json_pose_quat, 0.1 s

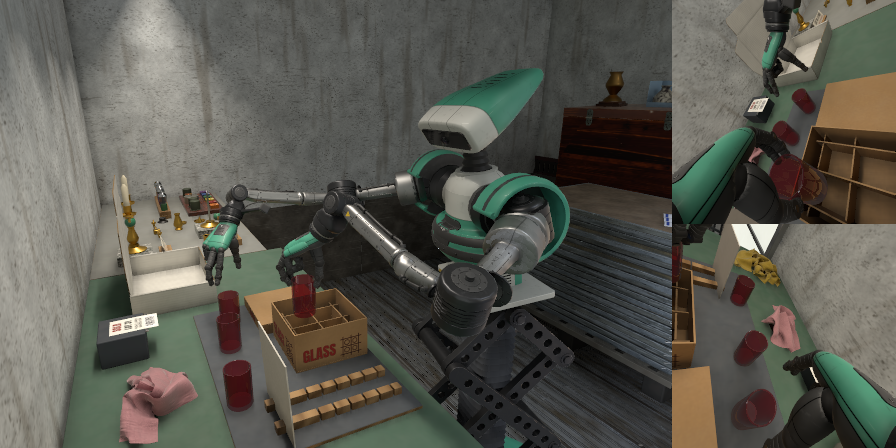R 681 -167 162, 0 1 -100, 54 84 1, 96, tips 15 -12 123, 23 104 125, 6 106 126, -10 40 66, -21 39 60. L 496 52 212, 1 1 -100, -85 53 0, 51, tips 15 -14 125, 24 -80 125, 7 -80 125, -10 -43 56, -22 -42 51. Base. Camera 610 1021 651, -19 -94 -29, -98 20 -2
{"right": {"position": [0.681, -0.167, 0.162], "rotation": [0.001, -0.279, -0.960, -0.003], "gripper": 0.096, "thumb": [0.015, -0.012, 0.123], "index": [0.023, 0.104, 0.125], "middle": [0.006, 0.106, 0.126], "ring": [-0.010, 0.040, 0.066], "little": [-0.021, 0.039, 0.060]}, "left": {"position": [0.496, 0.052, 0.212], "rotation": [0.004, -0.485, 0.875, 0.002], "gripper": 0.051, "thumb": [0.015, -0.014, 0.125], "index": [0.024, -0.080, 0.125], "middle": [0.007, -0.080, 0.125], "ring": [-0.010, -0.043, 0.056], "little": [-0.022, -0.042, 0.051]}, "base": [0.000, 0.000, 0.000]}

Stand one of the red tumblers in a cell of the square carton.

{"right": {"thumb": [0.015, -0.013, 0.123], "index": [0.023, 0.106, 0.125], "middle": [0.006, 0.107, 0.126]}, "left": {"position": [0.485, 0.050, 0.209], "rotation": [0.000, -0.480, 0.877, 0.002], "gripper": 0.036, "thumb": [0.015, -0.026, 0.123], "index": [0.023, -0.075, 0.125], "middle": [0.007, -0.075, 0.124], "little": [-0.021, -0.041, 0.051]}}
